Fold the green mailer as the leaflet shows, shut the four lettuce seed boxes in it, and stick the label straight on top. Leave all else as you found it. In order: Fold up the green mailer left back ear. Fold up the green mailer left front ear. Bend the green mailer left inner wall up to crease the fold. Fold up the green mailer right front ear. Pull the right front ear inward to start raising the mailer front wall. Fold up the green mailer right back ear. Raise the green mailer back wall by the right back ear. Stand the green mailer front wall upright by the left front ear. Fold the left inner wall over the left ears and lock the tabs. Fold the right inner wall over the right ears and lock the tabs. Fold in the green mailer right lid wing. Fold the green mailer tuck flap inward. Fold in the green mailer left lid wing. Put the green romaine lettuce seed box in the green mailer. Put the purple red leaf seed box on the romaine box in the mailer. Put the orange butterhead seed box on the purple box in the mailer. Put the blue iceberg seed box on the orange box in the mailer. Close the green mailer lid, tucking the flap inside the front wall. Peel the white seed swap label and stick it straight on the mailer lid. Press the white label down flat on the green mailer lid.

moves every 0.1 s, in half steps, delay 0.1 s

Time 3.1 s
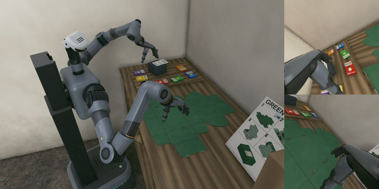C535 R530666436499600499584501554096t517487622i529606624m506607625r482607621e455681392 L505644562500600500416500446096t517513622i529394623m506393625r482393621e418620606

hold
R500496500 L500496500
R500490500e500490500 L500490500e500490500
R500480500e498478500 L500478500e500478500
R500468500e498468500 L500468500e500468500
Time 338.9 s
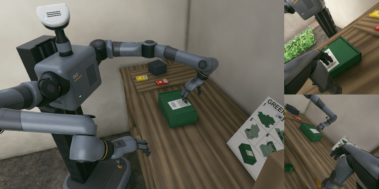C535 R481652363522597513584474548078t517499623i528594625m506594625r483594621e370580351 L562669481515598512596483521081t517502623i528405625m506405625r483405621e504608522

L473428573m500490500r499493500
L466442593i500495499r500495500
L463452602r500497500e469468601
L463454600e460452592
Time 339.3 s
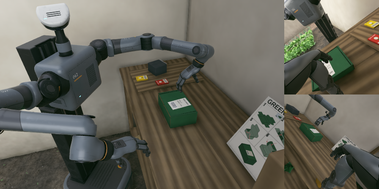C535 R481652363522597513584474548078t517499623i528594625m506594625r483594621e370580351 L556654497516598512596482521096t517513622i529395624m506393625r482394621e499602543

L463454598e457450580
L464458592
L477474558
L492492521
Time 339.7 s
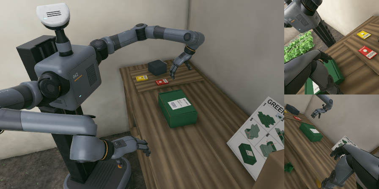C535 R481652363522597513584474548078t517499623i528594625m506594625r483594621e370580351 L548645517516598512596482522096t517513622i529394623m506393625r482393621e490594558

hold
hold
hold
hold
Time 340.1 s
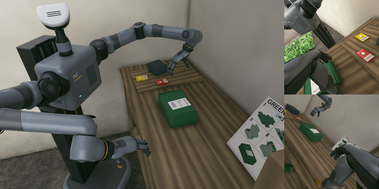C535 R482652363522597513584474548078t517499623i528594625m506594625r483594621e370580351 L548645518515598512596483522096t517513622i529394623m506393625r482393621e490594558

hold
L500498502
hold
hold
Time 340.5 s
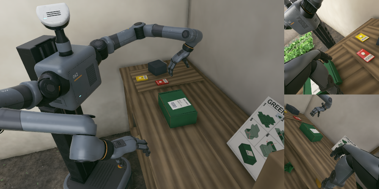C535 R481652363522597513584474548078t517499623i528594625m506594625r483594621e370580351 L548645518515598512596483522096t517513622i529394623m506393625r482393621e490594558

hold
hold
hold
hold
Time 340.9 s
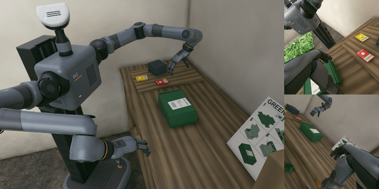C535 R481652363522597513584474548078t517499623i528594625m506594625r483594621e370580351 L548645518515598512596483522096t517513622i529394623m506393625r482393621e490594558

hold
hold
hold
hold
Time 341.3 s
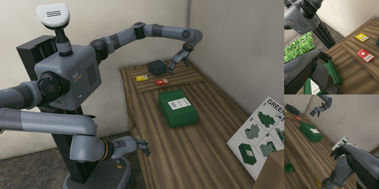C535 R481652363522597513584474548078t517499623i528594625m506594625r483594621e370580351 L548645518515598512596483522096t517513622i529394623m506393625r482393621e490594558

hold
hold
hold
hold
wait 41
done
